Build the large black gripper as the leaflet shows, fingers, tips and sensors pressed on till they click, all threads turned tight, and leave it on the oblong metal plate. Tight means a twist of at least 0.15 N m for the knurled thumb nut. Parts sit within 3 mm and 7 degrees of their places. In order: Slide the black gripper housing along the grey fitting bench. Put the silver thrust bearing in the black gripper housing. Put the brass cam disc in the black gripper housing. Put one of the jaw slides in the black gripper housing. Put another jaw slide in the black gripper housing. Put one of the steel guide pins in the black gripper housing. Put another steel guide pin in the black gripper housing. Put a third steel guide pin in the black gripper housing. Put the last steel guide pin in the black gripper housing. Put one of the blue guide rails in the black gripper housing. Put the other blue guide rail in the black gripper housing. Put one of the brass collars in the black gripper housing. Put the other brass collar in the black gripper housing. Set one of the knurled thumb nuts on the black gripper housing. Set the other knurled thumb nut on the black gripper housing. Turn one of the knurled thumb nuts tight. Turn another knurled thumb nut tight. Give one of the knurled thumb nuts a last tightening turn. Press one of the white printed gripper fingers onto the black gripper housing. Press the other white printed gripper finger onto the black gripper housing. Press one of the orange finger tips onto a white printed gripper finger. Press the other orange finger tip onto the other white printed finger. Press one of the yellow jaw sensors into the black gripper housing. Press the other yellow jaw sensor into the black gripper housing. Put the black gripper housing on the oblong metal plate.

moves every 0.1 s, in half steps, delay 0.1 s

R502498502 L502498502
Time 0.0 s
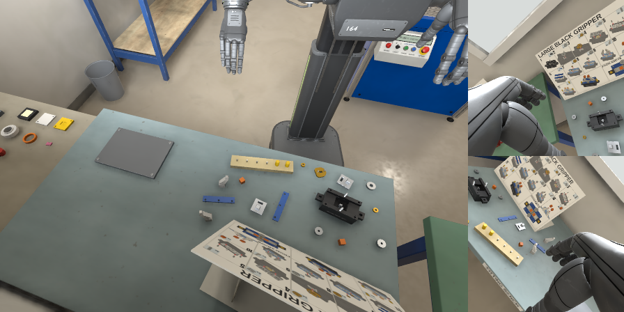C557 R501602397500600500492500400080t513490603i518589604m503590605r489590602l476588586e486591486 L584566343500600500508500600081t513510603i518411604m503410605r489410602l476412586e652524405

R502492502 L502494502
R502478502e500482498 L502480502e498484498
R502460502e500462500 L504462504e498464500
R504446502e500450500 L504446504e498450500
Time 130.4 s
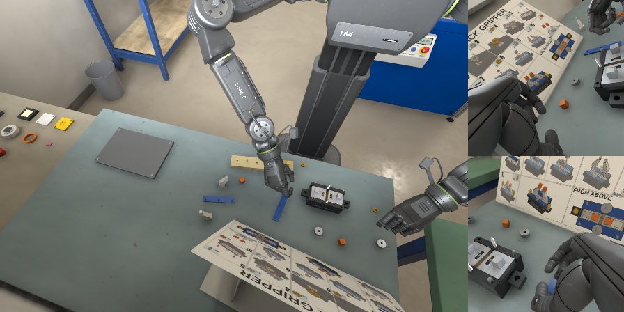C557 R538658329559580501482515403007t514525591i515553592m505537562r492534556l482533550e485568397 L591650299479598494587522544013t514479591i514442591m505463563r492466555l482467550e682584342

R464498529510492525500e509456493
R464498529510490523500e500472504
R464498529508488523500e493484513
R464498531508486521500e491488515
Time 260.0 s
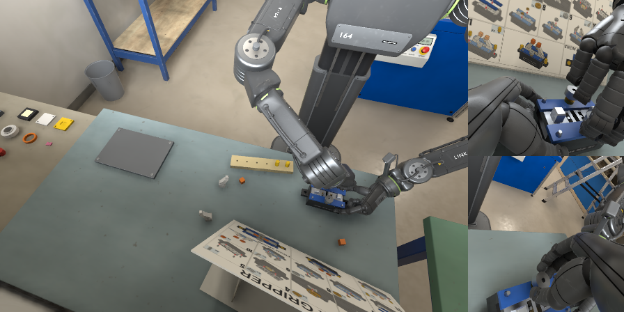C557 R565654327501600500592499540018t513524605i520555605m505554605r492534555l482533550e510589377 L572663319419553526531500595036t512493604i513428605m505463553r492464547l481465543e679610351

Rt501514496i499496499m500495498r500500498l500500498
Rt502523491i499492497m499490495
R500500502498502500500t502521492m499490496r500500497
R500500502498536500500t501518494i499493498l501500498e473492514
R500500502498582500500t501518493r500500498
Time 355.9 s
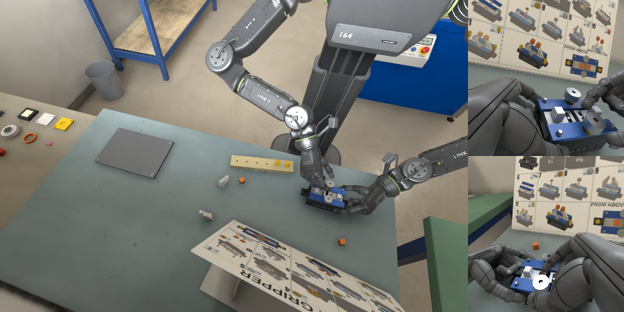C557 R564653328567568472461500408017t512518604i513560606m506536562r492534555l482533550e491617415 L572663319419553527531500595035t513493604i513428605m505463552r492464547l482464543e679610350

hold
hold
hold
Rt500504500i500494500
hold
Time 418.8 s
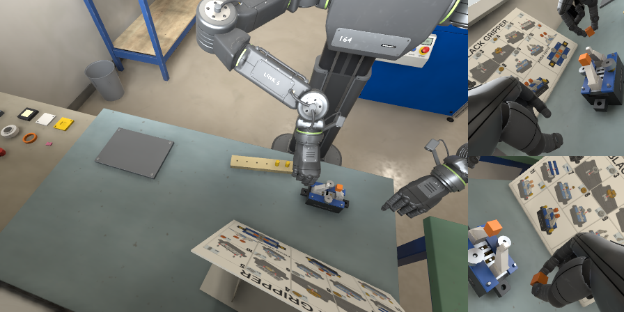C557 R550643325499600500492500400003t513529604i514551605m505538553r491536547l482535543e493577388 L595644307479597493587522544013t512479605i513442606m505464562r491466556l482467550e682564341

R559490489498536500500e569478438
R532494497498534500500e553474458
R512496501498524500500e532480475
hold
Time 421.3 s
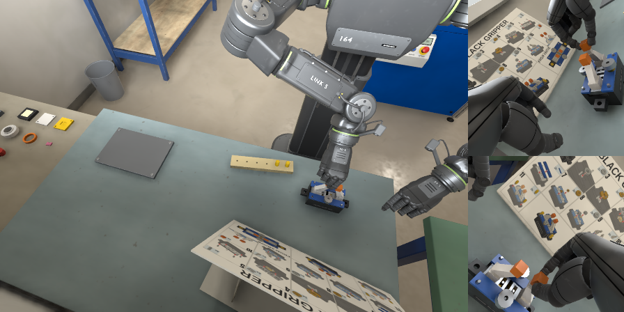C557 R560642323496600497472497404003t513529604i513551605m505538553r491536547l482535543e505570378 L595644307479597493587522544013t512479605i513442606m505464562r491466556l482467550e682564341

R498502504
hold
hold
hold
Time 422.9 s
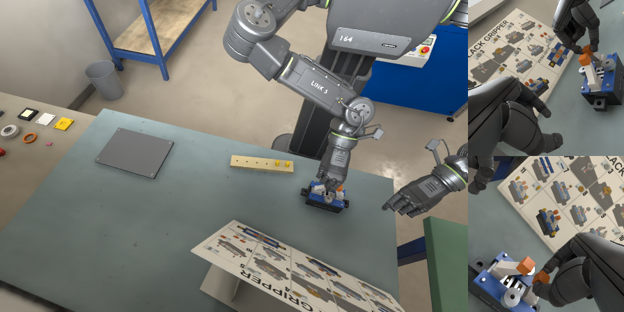C557 R560646323496600497470496405001t513530604i513551605m506538552r491536547l482535543e506573377 L595644308479597493587522544013t512479605i513442606m505464562r491466556l482467550e681564341

hold
R496510504
R496504504t502516494i503483493r500500499
R496498502t502515495i503484494
R496494502t502514495
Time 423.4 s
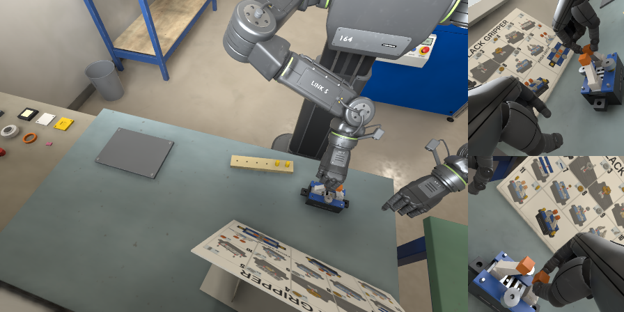C557 R560645323496600497470496405001t513530604i513551605m506538552r491536547l482535543e506573378 L595644307479597493587522544013t512479605i513442606m505464562r491466556l482467550e681564341

R498494504t501512496i502487495
R498494504
hold
Ri502487496
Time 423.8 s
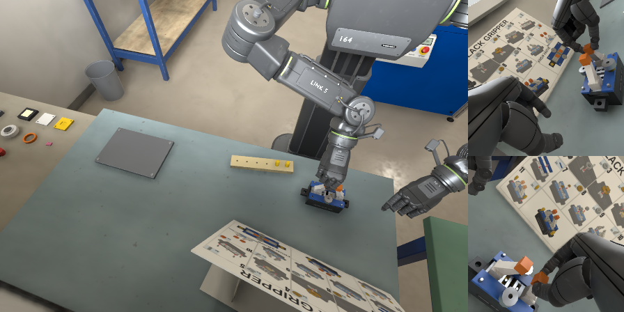C557 R560645323496600497470496405002t513529604i513551605m506538552r491536547l482535543e505572378 L595644307479597493587522544013t512479605i513442606m505464562r491466556l482467550e682564341

hold
hold
R500500502
Rt501510497i502490497
Rt500503499i500497499
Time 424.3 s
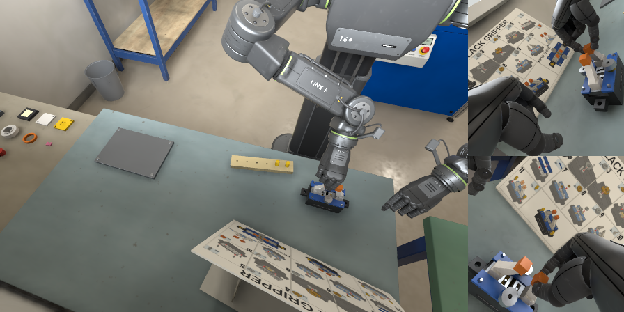C557 R560645323496600497470496405002t513529604i513551605m506538552r491536547l482535543e505572378 L595644307479597493587522544013t512479605i513442606m505464562r491466556l482467550e682564341

Rt500499500i500501500
Rt500499500
R498500502t500498500i500502500
Rt500498500
Rt500494500i499506500m500500502r500499501l500499501
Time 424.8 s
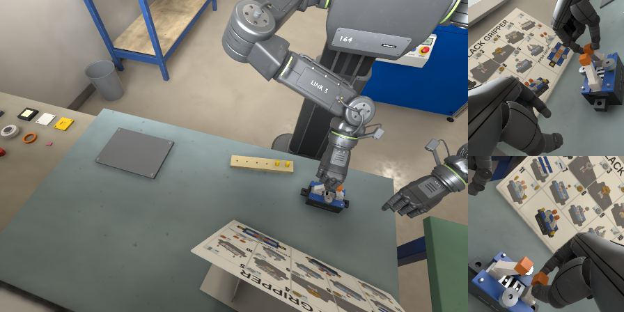C557 R560645323496600497470496405006t512527604i513553606m506538552r491536547l482535543e505572378 L595644307479597493587522544013t512479605i513442606m505464562r491466556l482467550e682564341

Ri499504500m500498503
Ri500503500m500500504r500498505l500498504
Rm500498505r500499504l500499503
R498498504m500500506l501499505
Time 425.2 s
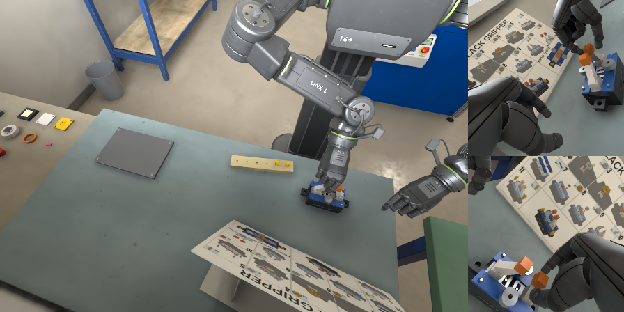C557 R560645323496600497470496405013t512522604i513558606m506536557r492534551l481533546e505572378 L595644307479597493587522544013t512479605i513442606m505464562r491466556l482467550e682564341

R487498509500502500500r500500502
R471496516m500501503l501500503e479492516
R454498528502504498500r500500502e464488527
R443498537502504498500m500500501l500500501
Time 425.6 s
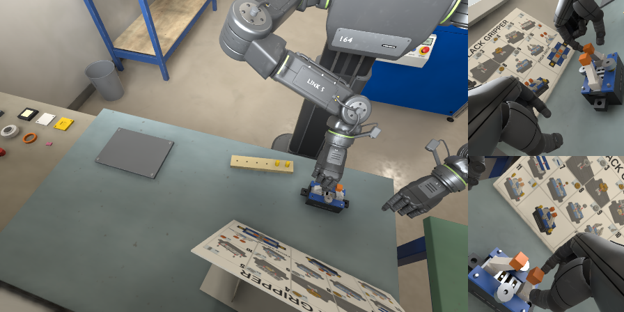C557 R556645325496600498468497405013t512521604i513558606m506536561r492534553l482533549e502571380 L595644307479597493587522544013t512479605i513442606m505464562r491466556l482467550e682564341

R430500550502504498500r500500502 L498498502
R419504563502504498500
R411506573502504498500e428498578
R410510579502504498500e425498590
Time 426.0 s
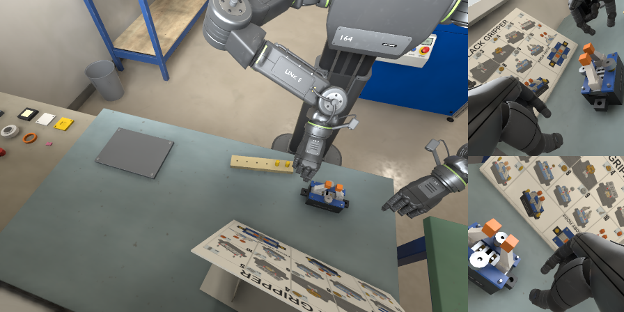C557 R543645334498600498466498406013t512521604i513558606m506536562r492534555l482533550e491571391 L595644307479597493587522544013t512479605i513442606m505464562r491466556l482467550e682564341

R414514581502504498500e431502594
R424520580e441506591
R443528569502504500500e459516569
R468536555502504500500e477520542
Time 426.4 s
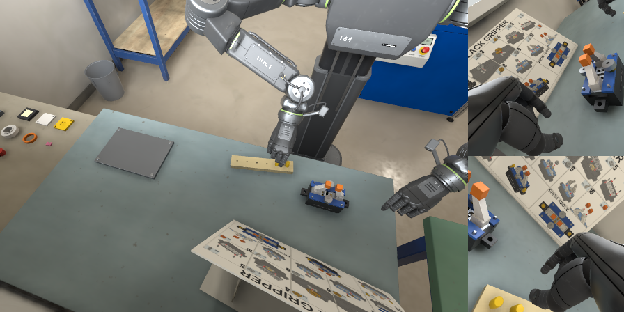C557 R530649347499600499465498407013t512521604i513558606m506536562r492534555l482533550e480572406 L594644307479597493587522544013t512479605i513442606m505464562r491466556l482467550e681564341

R493536533502504500500
R507530515502504498500
R512520505
hold
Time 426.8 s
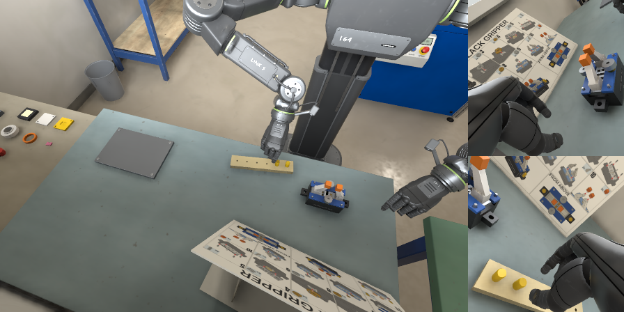C557 R529654351500600500462500407013t512521604i513558606m506536562r492534555l482533550e479575407 L595644307479597493587522544013t512479605i513442606m505464562r491466556l482467550e681564341

R504502502
hold
hold
R506510500
R512522497
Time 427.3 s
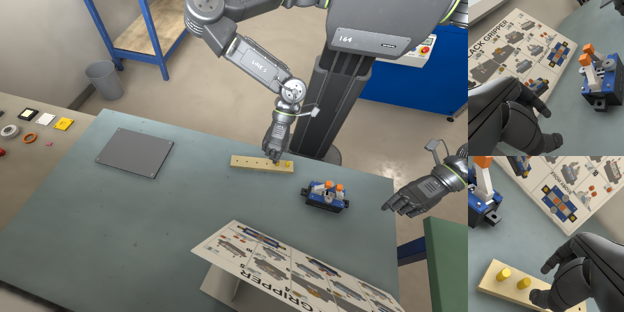C557 R530655351500600500462500407013t512521604i513558606m506536562r492534555l482533550e480576406 L595644307479597493587522544013t512479605i513442606m505464562r491466556l482467550e681564341

R512532497
R508534499
R504528502
R502518502
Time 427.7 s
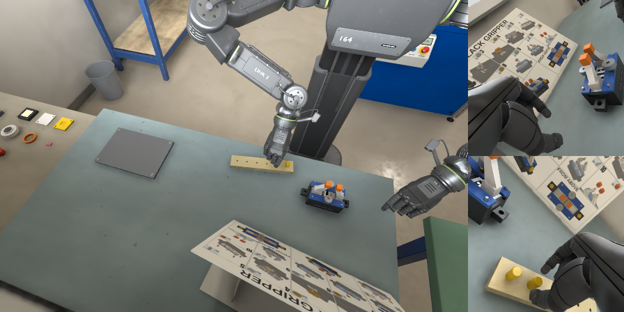C557 R531660350500600500462500407013t512521604i513558606m506536562r492534555l482533550e481579404 L595644307479597493587522544013t512479605i513442606m505464562r491466556l482467550e681564341

R500508502
hold
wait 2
Rt500505500i500494500
hold
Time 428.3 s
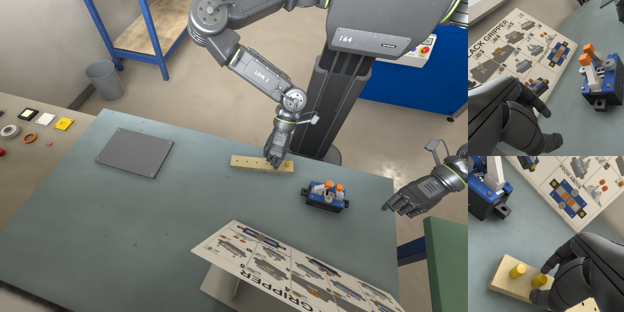C557 R531661350500600500462500407013t512522604i513558606m506536562r492534555l482533550e481580403 L595644307479597493587522544013t512479605i513442606m505464562r491466556l482467550e681564341

Ri500493500
Rt500504500i501493500
Rt500504500i501493500
Rt500504500i500495499
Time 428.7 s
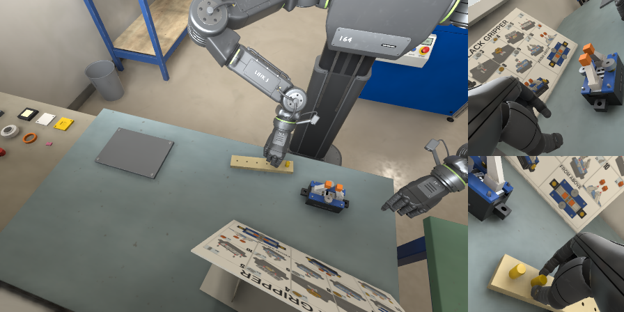C557 R531661350500600500462500407004t512527604i513550606m506536562r492534555l482533550e481580403 L595644307479597493587522544013t512479605i513442606m505464562r491466556l482467550e681564341

Rt501502499i501494498
Rt501507497i502490496m500500499r500500499l500500499
Rt501509497i502489496m500500497r500500498l501500498
Rt501510497
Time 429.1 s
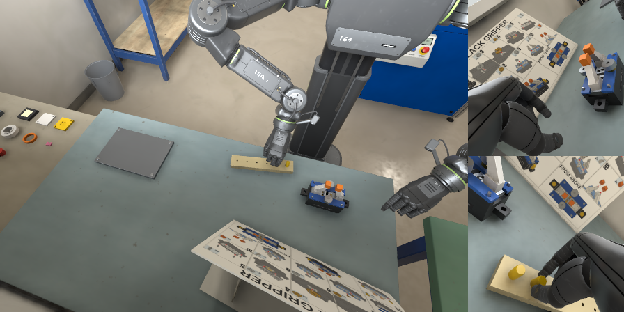C557 R531661350500600500462500407002t513527604i514548606m506536561r492534554l482533549e481580403 L595644307479597493587522544013t512479605i513442606m505464562r491466556l482467550e681564341

Ri501491497m500500497r500500498l501500498
Rm500500497r500500498l500500498
Rr500500498
hold
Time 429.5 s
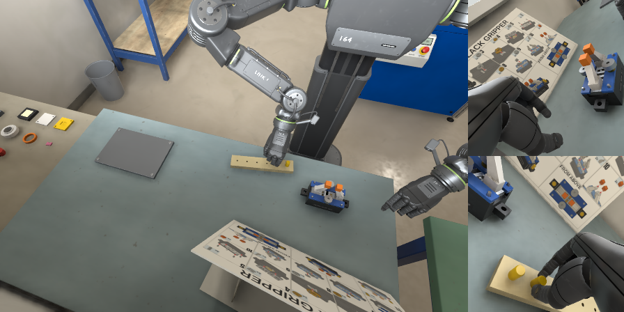C557 R531661350500600500462500407002t513527604i513548606m506536557r492534552l482533547e481580403 L595644307479597493587522544013t512479605i513442606m505464562r491466556l482467550e681564341

Rm500500497r500500498l500500498
hold
R500496502
R500488502m500501498r500501498l500501498
R502478502
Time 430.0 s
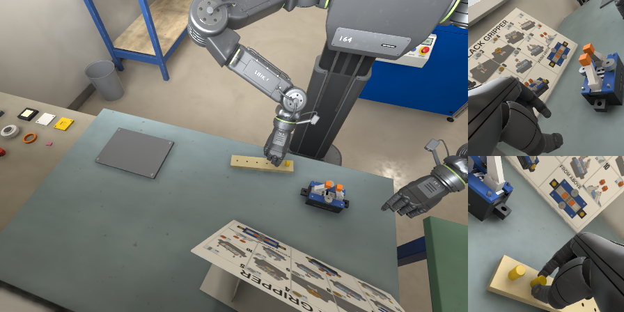C557 R531661350500600500462500407002t513527604i513548606m506536554r492534550l482533545e481580404 L595644307479597493587522544013t512479605i513442606m505464562r491466556l482467550e681564341

R504470498
R509468491e507478487
R522476472500498500500r500501499l500501499
R538486451498496502500
